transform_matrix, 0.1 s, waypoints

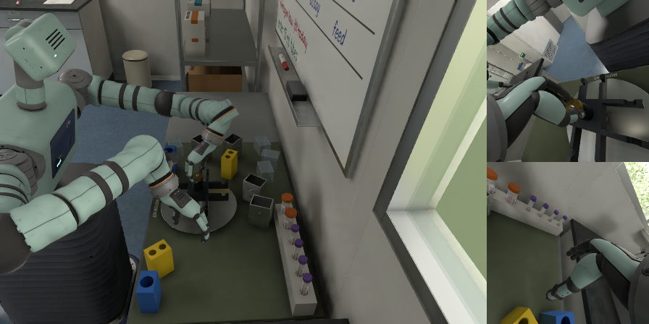R 516 -309 200, 0 0 -100, 82 -57 0, 73, tips 12 -4 105, 17 82 106, 4 82 105. L 519 -56 150, 1 -1 -100, 71 70 0, 24, tips 21 -21 104, 16 -60 105, 1 -56 105. Base. Camera 582 -836 801, 7 79 -61, 100 -6 4
right matrix: 0.571 0.821 -0.001 0.516 0.821 -0.571 0.005 -0.309 0.003 -0.004 -1.000 0.200; gripper: 0.073; thumb: 0.012 -0.004 0.105; index: 0.017 0.082 0.106; middle: 0.004 0.082 0.105
left matrix: -0.702 0.712 0.005 0.519 0.712 0.702 -0.005 -0.056 -0.007 0.000 -1.000 0.150; gripper: 0.024; thumb: 0.021 -0.021 0.104; index: 0.016 -0.060 0.105; middle: 0.001 -0.056 0.105
base: 0.000 0.000 0.000

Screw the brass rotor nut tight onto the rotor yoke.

right matrix: 0.562 0.827 0.000 0.515 0.827 -0.562 0.003 -0.309 0.002 -0.002 -1.000 0.200; gripper: 0.074; middle: 0.003 0.083 0.105
left matrix: -0.710 0.704 0.007 0.517 0.704 0.710 0.001 -0.054 -0.005 0.006 -1.000 0.153; gripper: 0.028; thumb: 0.021 -0.018 0.104; index: 0.016 -0.062 0.105; middle: 0.002 -0.058 0.105
